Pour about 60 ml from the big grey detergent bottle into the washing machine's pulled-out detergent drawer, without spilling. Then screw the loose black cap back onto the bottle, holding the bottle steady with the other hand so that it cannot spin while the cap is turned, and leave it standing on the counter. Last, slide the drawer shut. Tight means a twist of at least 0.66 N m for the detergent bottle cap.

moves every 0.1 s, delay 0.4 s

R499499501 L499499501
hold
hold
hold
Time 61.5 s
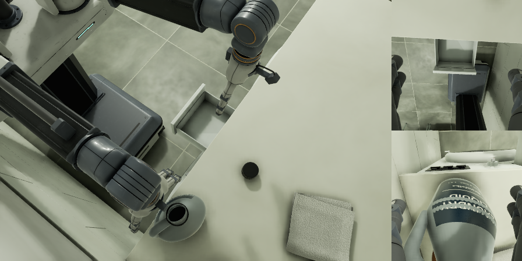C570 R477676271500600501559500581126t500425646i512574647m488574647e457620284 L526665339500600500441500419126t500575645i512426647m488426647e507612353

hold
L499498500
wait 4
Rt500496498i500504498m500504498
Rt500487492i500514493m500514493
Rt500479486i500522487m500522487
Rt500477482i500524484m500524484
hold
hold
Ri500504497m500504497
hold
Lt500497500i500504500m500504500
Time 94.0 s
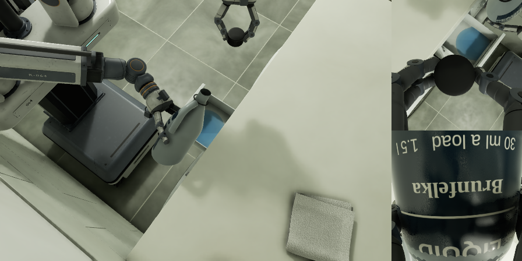C570 R488716328559517421556562555126t500428646i512573646m488573646e429696373 L528672385499587450400500502038t500526645i512472646m488469646e506628418

R499478501e500480501 L498478500e500480501
R499479501e500481501 L499480500e500481500
R499480500e500482501 L499481500e500482501
R498481500e500483500 L499482500e500483500
R499484500e500486500 L499485500e500486501
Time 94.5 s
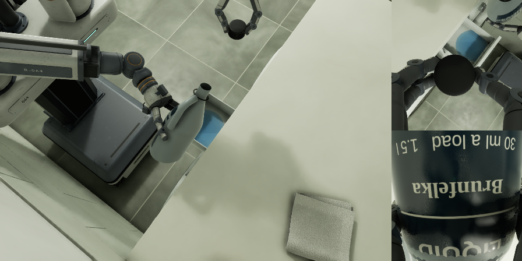C570 R488707328559517421556562555126t500428646i512573646m488573646e428688373 L528663385499587450400500502038t500526645i512472646m488469646e506620418

R499485500e500486500 L499486500e500487500
R499482500e500483500 L499482500e500483500
R498479500e500480500 L499479500e500480500
R498481500e500483500 L498482501e500483500
R499488500e501489500 L498489501e499489500
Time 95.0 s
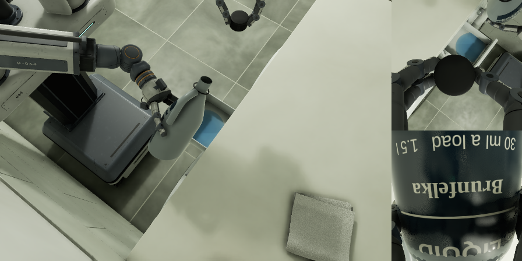C570 R488698328559517421556562555126t500428646i512573646m488573646e428678373 L528654385499587450400500502038t500526645i512472646m488469646e506610418

hold
hold
Re500500501 Le500499500
hold
hold
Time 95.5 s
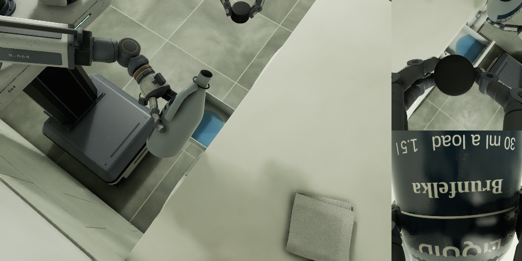C570 R488691328559517421556562555126t500428646i512573646m488573646e428672373 L528648385499587450400500502038t500526645i512472646m488469646e506604418

R501497500501500498500 L499498499500498500500
R504495500503499497500 L499496499500497500500
R508493500506497494500 L499494498500495500500
R511491500509496492500 L499492498500492500500
R515489499512495490500 L499490497500489499500
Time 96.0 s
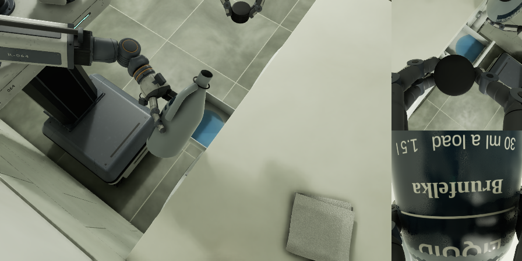C570 R488691328559517421556562555126t500428646i512573646m488573646e429672373 L528648385499587450400500502038t500526645i512472646m488469646e506604418

R518488499514494488500 L499488496500488499500
R519488500514493487500 L499487496500487500500
R520489499514493488500 L499486495500486500500
R523490499513493489500 L499487495500485500500
R528493499512493490500 L499487495500485500500
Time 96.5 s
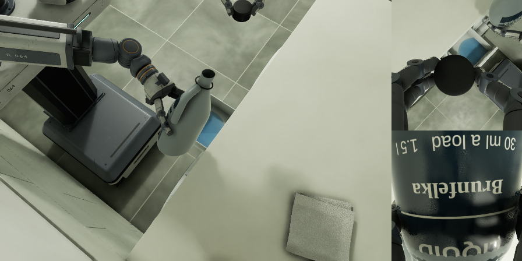C570 R494688327566520427560545567126t500428646i512573646m488573646e430669370 L529645384506587451401500489038t500526645i512472646m488469646e503602417

R535498500510493492500 L500487496500485500500
R542502500508492494500 L500487496500486499500
R546505500506492495500 L499488496500487499500
R547507499505492496500 L499489496500489500500
R543510498505493497500 L499491497500491500500
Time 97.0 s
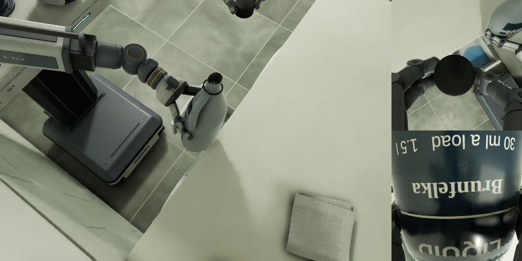C570 R508685327578521441557515581126t500428646i512573646m488573646e434665364 L529639382518587454407500464038t500526645i512472646m488469646e497597414

R538512498504494498500 L499493497500493500500
R527514498502496499500 L498496495500493500500
R519514498501497499500 L497498491500492500500
R510512498 L495499484500489499500
R504510499 L494499477500486499500
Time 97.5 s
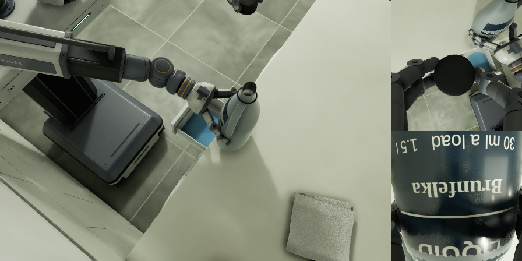C570 R531689327586521454547502588126t500428646i512573646m488573646e452669357 L530635380527587458416500446038t500526645i512472646m488469646e492593410

R500506499 L493500470500481500500
R499502500 L493501465500477500500
R499502500 L493502461500475500500
L493502459500474499500
L493502458500473499500
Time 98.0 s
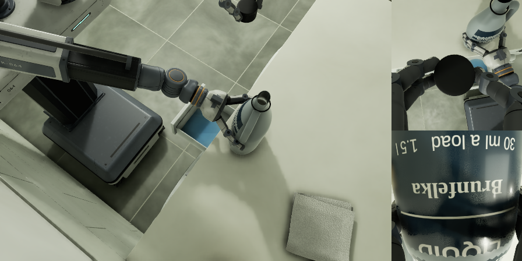C570 R539696326588520457544500590126t500428646i512573646m488573646e461676354 L529635372535587464427500431038t500526645i512472646m488469646e488593403

L494503458499473499500
L495504458499473500500
L496504458500473500500
L497504458500473500500
L497505458500473500500
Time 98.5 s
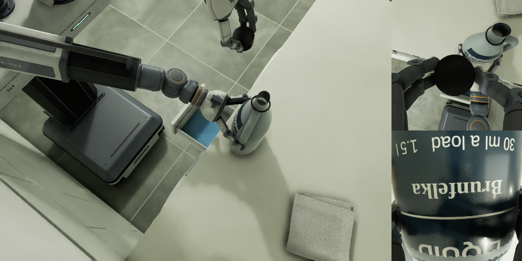C570 R539696326588520457544500590126t500428646i512573646m488573646e461676354 L526636353547587483465501406038t500526645i512472646m488469646e480595379

L497506460499474500500
L497505461499475500500
L498504467500478500500
L498503473500482500500
L499502482500488500500
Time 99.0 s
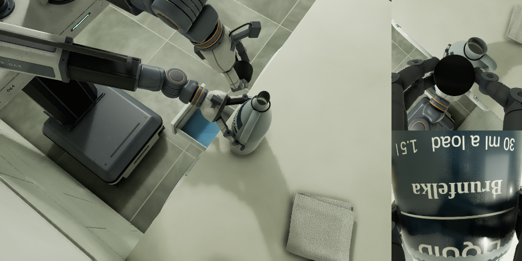C570 R539696326588520457544500590126t500428646i512573646m488573646e461676354 L525639332550587506511501401038t500526645i512472646m488469646e479596348

L499501489500493500500
L499500495500496500500
hold
hold
hold
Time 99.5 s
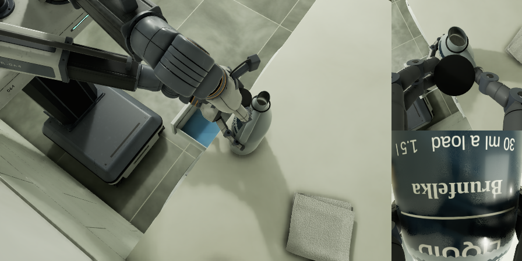C570 R539696326588520457544500590126t500428646i512573646m488573646e461676354 L524641319545587521542500409038t500526645i512472646m488469646e482597325

hold
hold
L500499500
hold
Ri500472505m500473505 L500499501
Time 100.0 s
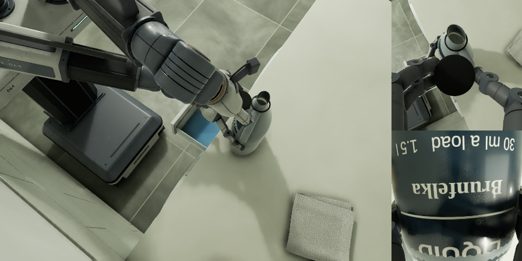C570 R539696326588520457544500590126t500428646i512573646m488573646e461676354 L524641318545587522544500410038t500526645i512472646m488469646e482597323

L500499501
hold
hold
L505499503500502500500
L512500507500503500500
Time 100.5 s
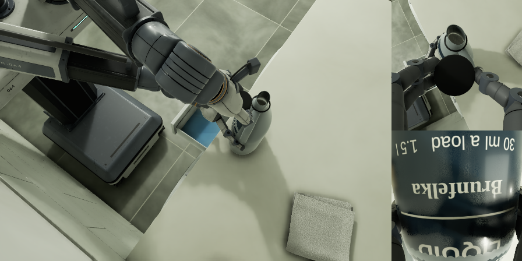C570 R539696326588520457544500590126t500428646i512572646m488573646e461676354 L524641318545587522544500410038t500526645i512472646m488469646e482597323

L521502512500505500500
L527503514500506500500
L528504516500506500500
L525506514499504500500
L516510509499501499500
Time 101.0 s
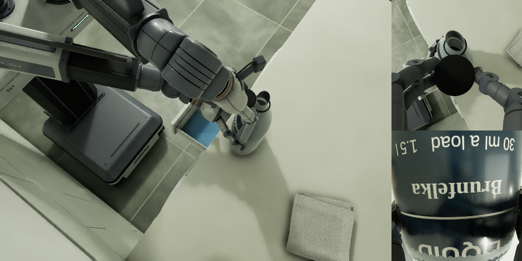C570 R539696326588520457544500590126t500428646i512572646m488573646e461676354 L528642319545587521541500409038t500526645i512472646m488469646e484597324

L508513504500497499500
L501515500500494500500
L500514500500493500500
L499512500500495500500
L499510500500497500500
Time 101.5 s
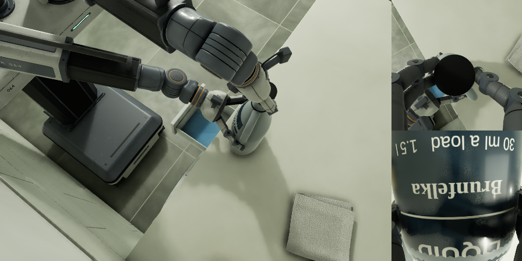C570 R539696326588520457544500590126t500428646i512572646m488573646e461676354 L539646325547587517536500407038t500526645i512472646m488469646e494600332

L499506500
L499503500
hold
hold
L500501501
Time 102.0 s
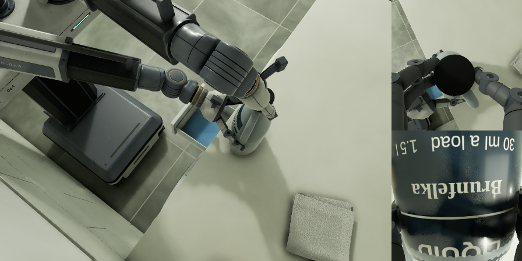C570 R539696326588520457544500590126t500428646i512572646m488573646e461676354 L540653325545587522543500410038t500526645i512472646m488469646e496606330

hold
hold
L499501501501505500500
L499501501501511500500
L499501502500516500500
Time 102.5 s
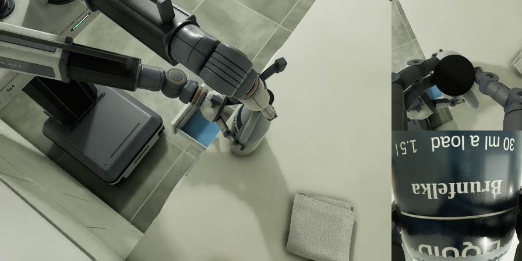C570 R539696326588520457544500590126t500428646i512572646m488573646e461676354 L540653325545587521543500410038t500526645i512472646m488469646e496607330

L499501502500519500500
L498501502500520500500
L498501503500520500500
L498501503500520500500
L499501503500521500500
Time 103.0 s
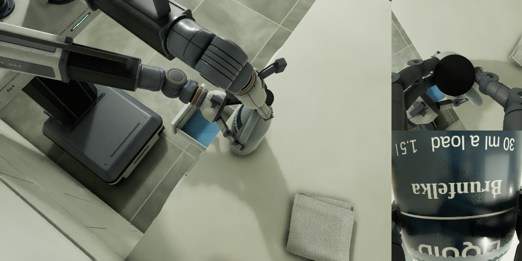C570 R539696326588520457544500590126t500428646i512572646m488573646e461676354 L540653325548587514529500404038t500526645i512472646m488470646e494607333

L499501503500521500500
L499501503501521500500
L499501503501520500500t500473489m500520496
L500501503500520500500
L500501503500520500500
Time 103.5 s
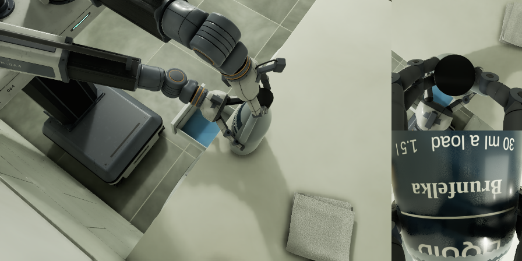C570 R539696326588520457544500590126t500428646i512572646m488573646e461676354 L539653326550587497494500400038t500526645i512472646m488470646e491608343

L500502503500521500500
L500502503501521500500
L500501504501521500500
L500502504500520500500
L501502504500520500500
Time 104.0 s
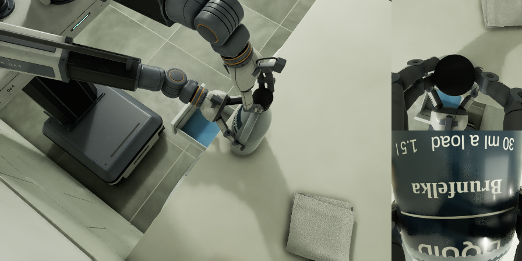C570 R539696326588520457544500590126t500427646i512572646m488573646e461676354 L539653326546586480460500408038t500526645i512472646m488470646e492608352

L501502503500521500500
L501502503500521500500
L501502503500520500500
L501502504501520500500
L501502504501521500500
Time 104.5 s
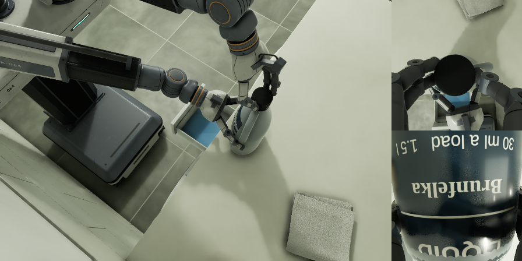C570 R539696326588520457544501590126t500428646i512572646m488573646e461676354 L539653326537586465431500428038t500526645i512472646m488470646e496608361

L502502504500521501500
L502502503500520501500
L502502503500520500500
L502502503500520500500
L502502503500521500500
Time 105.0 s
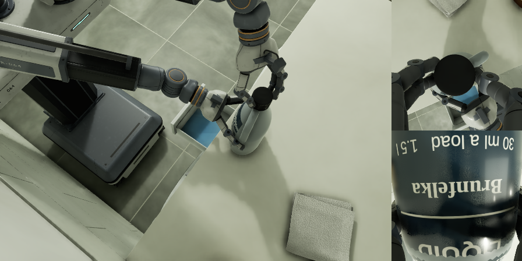C570 R539696327588520457544501590126t500428646i512573646m488573646e461676354 L538653327522586455410500456038t500526645i512472646m488470646e504608366

L502502503501521500500
L502502503501520500500
L502502503500518501500
L502502503500515501500
L502502503500509500500
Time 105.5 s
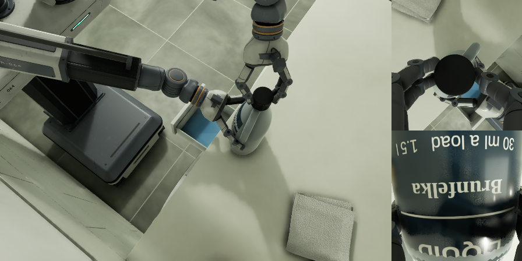C570 R539696327588520457544501590126t500428646i512573646m488573646e461676354 L539653327505586450401500490038t500526645i512472646m488470646e513608369

hold
hold
Lt500479492i500517495m500515496
Lt500493498i500506499m500505499
Lt500501500i500499500m500499500
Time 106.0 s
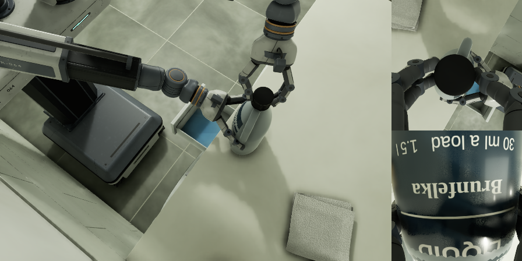C570 R539696327588520457544501590126t500428646i512573646m488573646e461676354 L539653327493586450401500514038t500526645i512472646m488470646e522607368

Lt500502500i500498500m500498500
Lt500502500i500497500m500497500
Lt500503500i500496500m500496500
Lt500509500i500492500m500494500
Lt500509500i500492501m500496501
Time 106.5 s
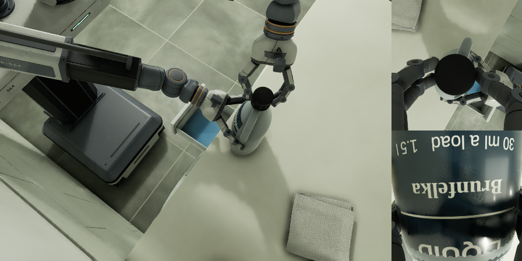C570 R539696327588520457544501590126t500428646i512573646m488573646e461676354 L539653327493586450401500514042t500529646i512471646m488469646e522608369

Lt500506500i500496501
Lt500502500i500500501
Li500502500
hold
hold
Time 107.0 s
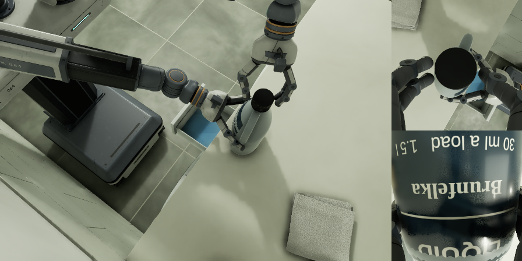C570 R539696326588520457544500590126t500427646i512572646m488573646e461676354 L539654328493587450401500514059t500538646i512461647m488463647e522608369

L499499500500497500500
L499499500500493500500
L498499500500484500500
L498498500500474500500
L497498499500465500500
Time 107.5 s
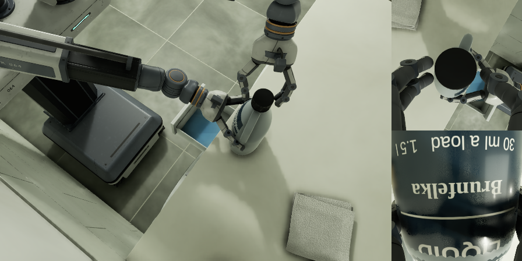C570 R539696326588520457544500590126t500428646i512572646m488573646e461676354 L539654328493587450401500514059t500538646i512463647m488463647e522608369

L496498498500459500500
L496499498500457499500
L496499498500457499500
L497499497500457500500
L497499496500456500500
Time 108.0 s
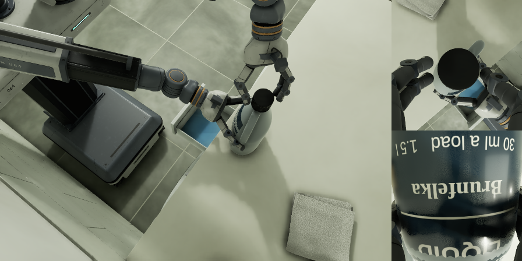C570 R539696326588520457544500590126t500427646i512572646m488573646e461676354 L539654328513587452404500473058t500538646i512463647m488463647e513608369

L498498496500456500500
L498499497500456500500
L499499497500456500500
L499499497501457500500
L500499497501459499500
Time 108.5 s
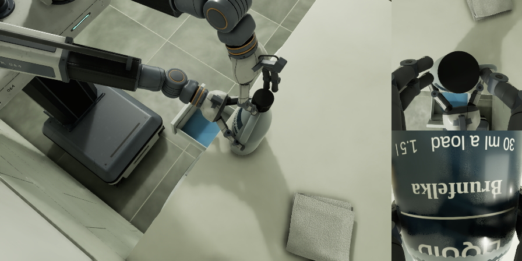C570 R539696326588520457544500590126t500428646i512572646m488573646e461676354 L539654327543587474449500414058t500538646i512463647m488463647e495609359

Rt500533506i500473505 L500499498500462499500
L500499499500470500500
L500499500500480500500
L499499500500490500500
hold
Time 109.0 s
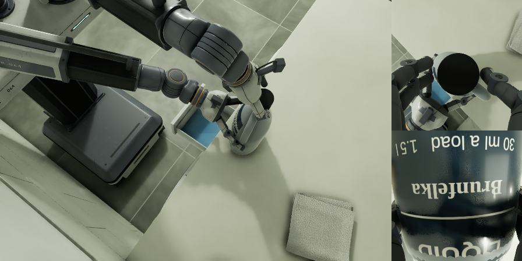C570 R539696326588520457544500590126t500428646i512572646m488573646e461676354 L539654326549587510520500402058t500538646i512463647m488463647e492608339

hold
hold
Lt500495500i500505500m500505500
hold
Lt500495500i500505500m500505500
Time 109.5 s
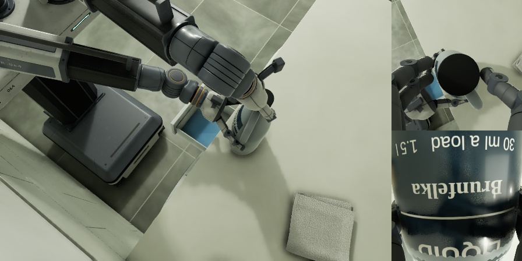C570 R539696326588520457544500590126t500428646i512573646m488573646e461676354 L539654326545587522544500410058t500538646i512463647m488463647e495608330

Lt500495500i500505500m500506500
Lt500495500i500506500m500506500
Lt500500499i500506500m500506500
Lt500501500i500506500m500506500
Li500506500m500501500
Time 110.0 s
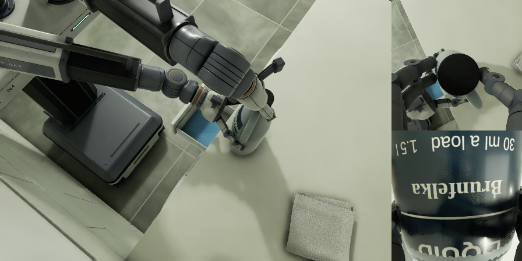C570 R539696326588520457544500590126t500428646i512573646m488573646e461676354 L539654326545587522544500410049t500534646i512468647m488467647e495608330

Li500506499m500500499
Lt500489498i500507498m500509498
Lt500478494i500514495m500517495
Lt500470489i500521492m500523492
Lt500474491i500519493m500520493
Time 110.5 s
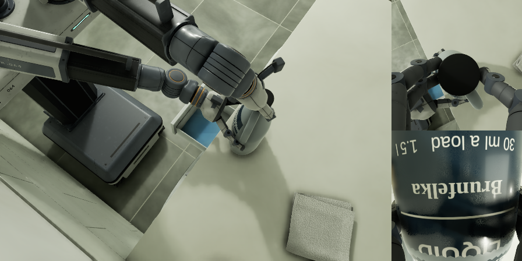C570 R539696326588520457544500590126t500428646i512573646m488573646e461676354 L539654326545587522544500410043t500534646i512475647m488473647e495608330

Lt500481494i500514495m500516495
hold
hold
hold
Lt500478493i500516495m500518495
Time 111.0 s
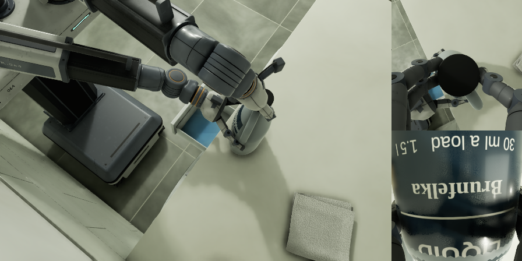C570 R539696326588520457544500590126t500428646i512573646m488573646e461676354 L539654326545587522544500410039t500531645i512476646m488474646e495608330

Lt500475492i500519494m500520494
L498498500t500473490i500521493m500522493
hold
hold
hold
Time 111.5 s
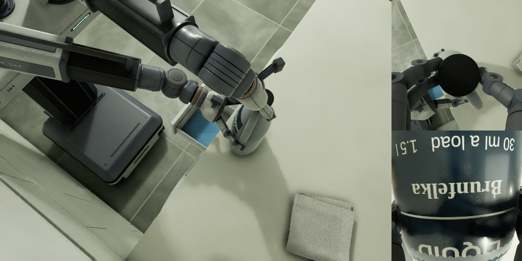C570 R539696326588520457544500590126t500428646i512573646m488573646e461676354 L539654326545587522544500410039t500531645i512476646m488474646e495608330

L499498500500505500500
L499498501500511500500
L498498501500516500500
L498498502500519500500
L498498502499520500500
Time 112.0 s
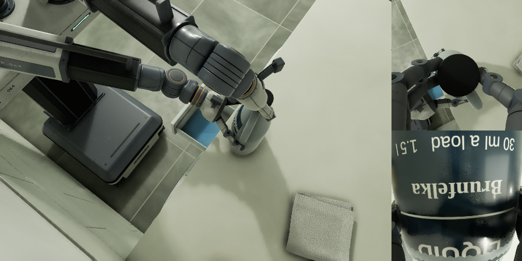C570 R539696326588520457544500590126t500428646i512573646m488573646e461676354 L539654326545587522543500410039t500531645i512476646m488474646e495608330

L499498502499520500500
L499498502500520499500
L499498502500520499500
L498498502500520500500
L499498503500520500500
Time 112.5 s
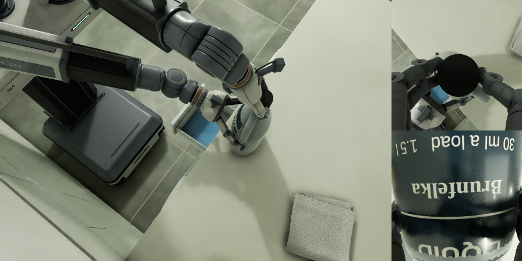C570 R539696326588520457544500590126t500428646i512572646m488573646e461676354 L539654327549587507515500401039t500531645i512476646m488474646e492608338

L499498502500520500500
L499498502499520500500
L499498503499520500500
L500498503500520500500
L500498503500520500500
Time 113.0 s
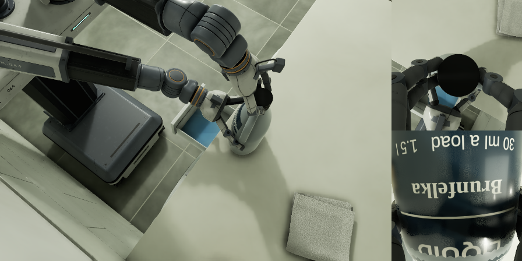C570 R539696326588520457544500590126t500428646i512573646m488573646e461676354 L539654327549587490480501402039t500531645i512476646m488474646e491609347

L500498502500520500500
L500498503500520500500
L500498503500520500500
L500498503500520501500
L500498502500520501500
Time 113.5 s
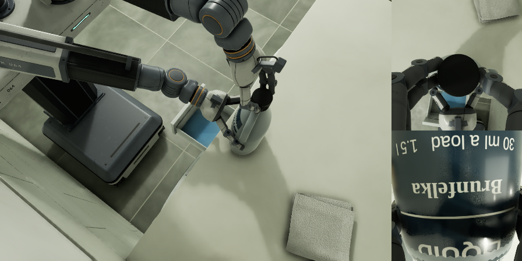C570 R539696326588520457544500590126t500428646i512573646m488573646e461676354 L539654327543587474447500415039t500531645i512476646m488474646e494609357

L501499502500520500500
L501499502500520500500
L501499503500520501500
L501499503500520501500
L501499502500520501500
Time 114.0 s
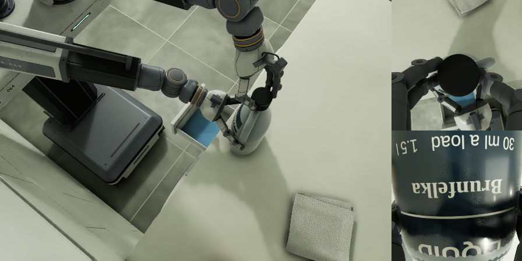C570 R539696327588520457544501590126t500428646i512573646m488573646e461676354 L539654327531587461421500438039t500531645i512476646m488474646e500609364

L501499502500520500500
L501499502500520501500
L501499503500520501500
L502499502500520501500
L501499502500520501500
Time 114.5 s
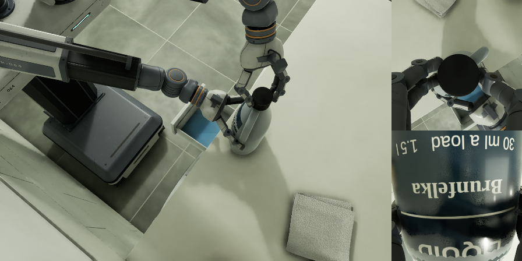C570 R539696327588520457544501590126t500428646i512573646m488573646e461676354 L540654327516587452405500469039t500531645i512476646m488474646e508609368

L501499502500518501500
L501499502501514500500
L501499502501508500500
hold
L500499503500501501500
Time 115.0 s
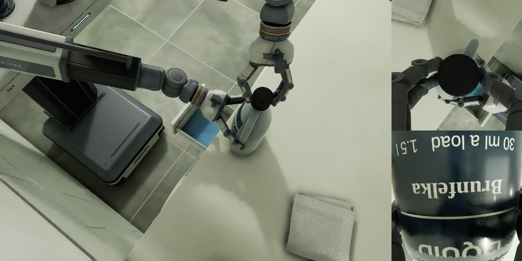C570 R539696327588520457544501590126t500428646i512573646m488573646e461676354 L540654327498586450400500504039t500531645i512476646m488474646e518608369

hold
hold
Lt500486496i500511497m500512497
Lt500499500i500501500m500501500
Lt500501500i500499500m500499500
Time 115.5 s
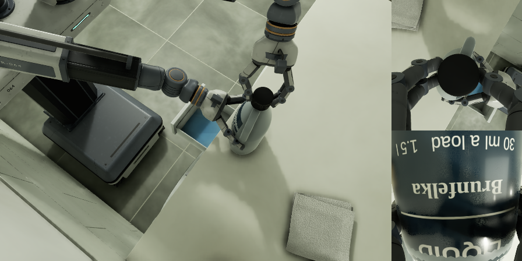C570 R539696327588520456544501590126t500428646i512573646m488573646e461676355 L540654327494586450401501514039t500531645i512476646m488474646e522608368

Lt500502500i500497500m500497500
Lt500503500i500496500m500496500
Lt500507500i500489500m500490500
Lt500506500i500488499
Lt500502500i500492500
